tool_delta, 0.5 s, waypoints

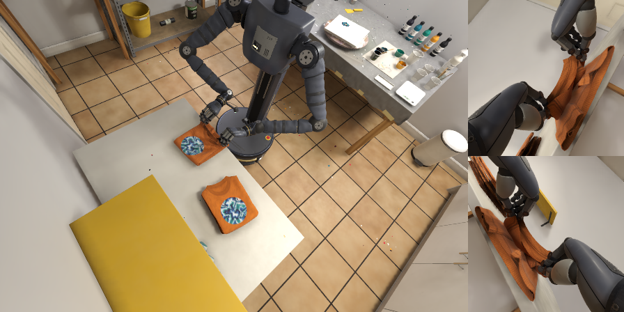R -30 997 704, -62 57 -54, -6 -72 -69, 0, tips 13 48 123, 22 47 124, 1 53 126, -13 47 122, -28 49 109. L 69 999 584, -62 57 -55, 68 73 -2, 0, tips 15 -52 119, 22 -60 126, 2 -52 124, -12 -49 122, -28 -51 110. Base. Camera 1040, 12 89 45, 99 -13 0

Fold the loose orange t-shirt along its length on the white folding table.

R501498500498500500500t508532480i496482491m504487493r500500500l500500500 L501503500500500500500t505478487i497525489m502508496r500499500l500500500 B500500500
